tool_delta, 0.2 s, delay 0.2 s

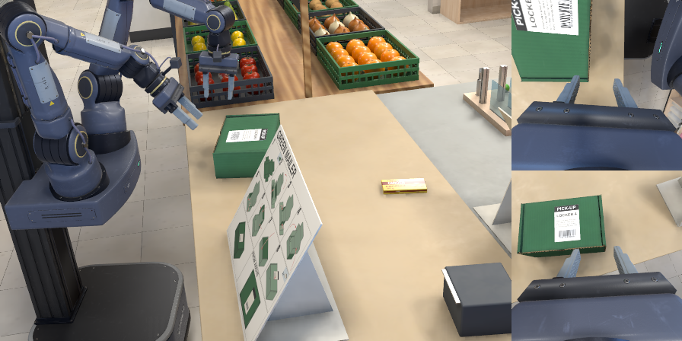R -225 686 1610, 64 77 -7, -10 0 -99, 60. L -171 691 1799, -13 99 1, -99 -13 11, 60. Base. Camera 859, -4 47 88, 100 9 0

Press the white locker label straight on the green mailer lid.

R515523481499500500500 L446529470500500500500 B500500500
